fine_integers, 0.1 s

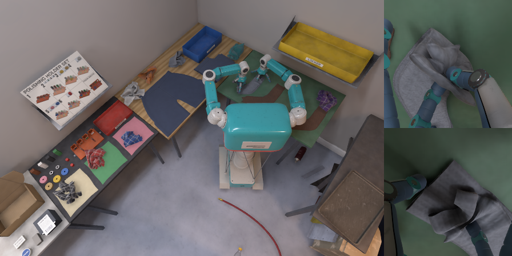R 601 -133 815, 0 0 -100, -79 61 -1, 65, tips 0 -39 123, 96 0 108, 0 39 123, -93 0 111. L 478 61 872, 0 2 -100, 11 99 2, 2, tips 0 7 124, 76 0 122, 0 -9 122, -83 0 119. Base. Camera -681 310 2350, 45 9 -89, 4 -100 -8
60129,-13252,81515,-13848,28192,-90,6458,0,-3914,12342,9622,0,10827,0,3884,12297,-9306,0,11134,47759,6130,87234,-1776,-31364,-260,178,0,656,12358,7566,0,12165,0,-862,12229,-8314,0,11866,0,0,0

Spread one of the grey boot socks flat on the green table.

60168,-13312,81256,-13821,28191,-172,6593,0,-3954,12341,9589,0,10853,0,4008,12370,-9637,0,10808,47831,4605,87385,-1780,-31367,-238,0,0,-1895,10322,7548,0,12219,0,2441,9472,-8304,0,11873,0,0,1
